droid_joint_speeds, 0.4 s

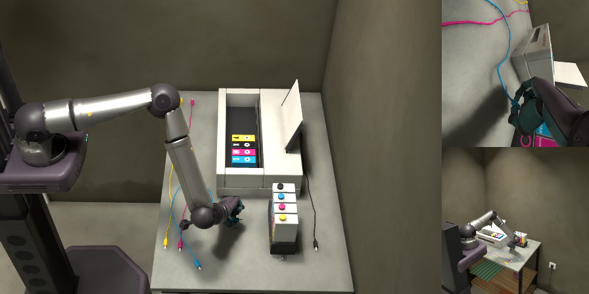R joints -10 87 -41 81 -61 -73 -7, 621 -35 33, 54 -2 -84, 3 100 0, 2, tips 18 34 107, 20 57 108, 6 46 62, -10 43 56, -22 43 51. Torso joints 837. Base. Camera 556 -1031 1448, 1 69 -73, 100 -1 0

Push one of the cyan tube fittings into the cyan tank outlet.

[0.12, 0.13, -0.01, -0.55, -0.05, 0.18, 0.31, 1.00, 0.003, 0.009, -0.007, 0.000, -0.007, -0.007, 0.000, 0.000, 0.000, 0.000, 0.000, 0.000, 0.001, -0.002, 0.000, 0.000, 0.000, 0.000, 0.000]
